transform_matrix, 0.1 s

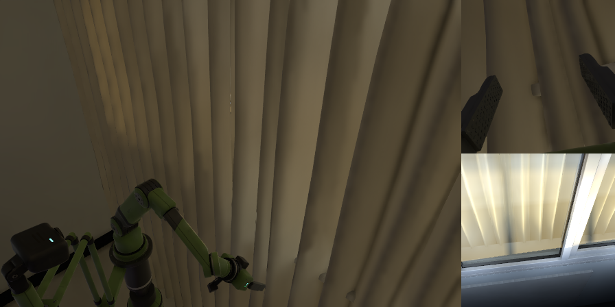R 466 -214 1038, 53 38 -76, -59 81 0, 85. Camera 383 -830 1892, 2 85 -52, 100 -2 0
matrix: -0.612 -0.589 0.527 0.466 -0.448 0.808 0.382 -0.214 -0.651 -0.002 -0.759 1.038; gripper: 0.085

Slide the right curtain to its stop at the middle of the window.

matrix: -0.665 -0.494 0.561 0.447 -0.375 0.870 0.321 -0.225 -0.646 0.003 -0.763 1.043; gripper: 0.104
